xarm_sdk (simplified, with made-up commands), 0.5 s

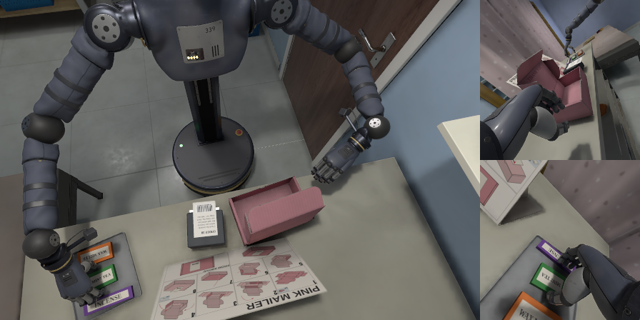R 626 -471 878, 0 0 -100, 99 17 0, 63, tips 15 8 125, 21 86 126, 4 86 125, -13 87 122, -27 88 109. L 491 297 944, 14 -35 -93, -35 86 -38, 25, tips 15 -27 124, 21 -67 125, 4 -67 125, -12 -67 121, -27 -69 109. Base. Camera 699 -70 1739, -37 14 -92, 27 96 4
right.set_servo_cartesian([625.9, -470.9, 877.9, -179.9, -0.1, 99.7])
right.set_gripper_position(557)
right.move_thumb(15.1, 7.9, 124.5)
right.move_index(21.0, 86.0, 125.5)
right.move_middle(4.1, 85.5, 125.0)
right.move_ring(-12.6, 86.6, 121.5)
right.move_little(-27.3, 88.2, 109.3)
left.set_servo_cartesian([491.0, 296.5, 943.6, -158.0, -0.2, -157.6])
left.set_gripper_position(219)
left.move_thumb(15.2, -27.4, 124.1)
left.move_index(21.2, -66.9, 125.1)
left.move_middle(3.8, -67.3, 125.0)
left.move_ring(-12.4, -67.4, 121.3)
left.move_little(-27.0, -69.4, 109.1)
base.move(0.0, 0.0, 0.0)

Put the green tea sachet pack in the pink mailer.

right.set_servo_cartesian([625.7, -472.8, 840.9, -179.9, 0.0, 99.7])
right.set_gripper_position(560)
right.move_thumb(15.2, 7.6, 124.5)
right.move_index(21.0, 86.3, 125.5)
right.move_middle(4.0, 85.4, 125.4)
right.move_ring(-12.6, 86.5, 121.6)
left.set_servo_cartesian([490.9, 296.4, 943.5, -158.0, -0.2, -157.6])
left.set_gripper_position(221)
left.move_thumb(15.3, -27.2, 124.1)
left.move_index(21.2, -67.0, 124.9)
left.move_middle(4.2, -66.8, 124.7)
left.move_ring(-12.5, -68.0, 121.3)
left.move_little(-27.0, -69.9, 109.0)
